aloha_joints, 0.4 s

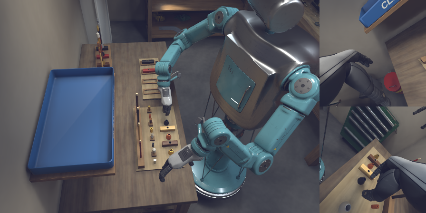R joints 21 42 -39 113 60 -64 -31, 372 -153 89, 2 -3 -100, 31 95 -2, 24, tips 16 20 125, 16 74 125, 6 43 74. L joints 43 17 -10 108 18 -106 15, 537 247 293, 0 0 -100, -100 0 0, 96, tips 15 12 123, 21 -106 124, 4 -106 125. Torso joints 396. Base. Camera 782 552 1104, -30 -56 -77, -90 43 4
[0.746, 0.297, -0.177, 1.877, 0.309, -1.849, 0.259, 1.00, 0.015, 0.012, 0.123, 0.021, -0.106, 0.124, 0.004, -0.106, 0.125, 0.361, 0.741, -0.682, 1.966, 1.044, -1.110, -0.549, 0.25, 0.016, 0.020, 0.125, 0.016, 0.074, 0.125, 0.006, 0.043, 0.074, 0.396, 0.000, 0.000, 0.000]

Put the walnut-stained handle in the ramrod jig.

[0.746, 0.297, -0.176, 1.877, 0.310, -1.848, 0.259, 1.00, 0.015, 0.012, 0.123, 0.021, -0.106, 0.124, 0.004, -0.106, 0.125, 0.505, 0.444, -0.814, 1.819, 0.863, -1.189, -0.409, 0.25, 0.016, 0.020, 0.125, 0.016, 0.075, 0.125, 0.006, 0.043, 0.074, 0.396, 0.000, 0.000, 0.000]
